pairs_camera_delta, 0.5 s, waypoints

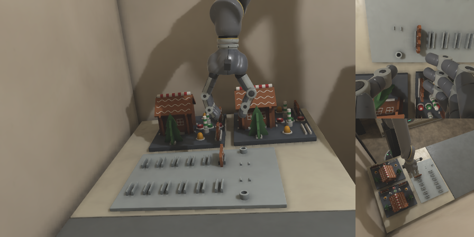R 141 -24 1012, 1 97 22, -98 -3 18, 50, tips 0 -46 176, 30 28 178, 0 27 178, -30 29 178. Base. Camera 446, -13 -94 -30

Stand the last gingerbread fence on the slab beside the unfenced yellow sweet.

position x=-25 y=+59 z=-35 rotation rx=-1.1 ry=-0.4 rz=+1.8 grip=-32 thumb thumb_x=+0 thumb_y=+23 thumb_z=+0 index index_x=+0 index_y=-11 index_z=+0 middle middle_x=+0 middle_y=-11 middle_z=+0 ring ring_x=+0 ring_y=-12 ring_z=+0 | base forward=+0 left=+0 turn_left=+0.0
